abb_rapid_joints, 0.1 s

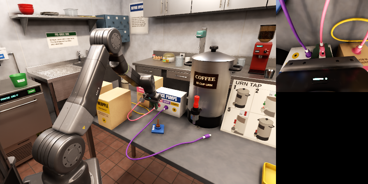R joints -44 51 76 -7 32 17, 584 390 898, 31 20 -93, -53 85 1, 17. Torso joints 461. Camera 182 -461 1396, 29 88 -38, 94 -33 -4
MoveAbsJ [-43.7,50.5,75.8,-7.3,32.4,17.0], vmax, fine, tool0;
g_MoveTo 17.4;
Set_torso [461.1];

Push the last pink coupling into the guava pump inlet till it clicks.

MoveAbsJ [-43.4,52.2,72.6,-8.1,32.3,17.5], vmax, fine, tool0;
g_MoveTo 0.4;
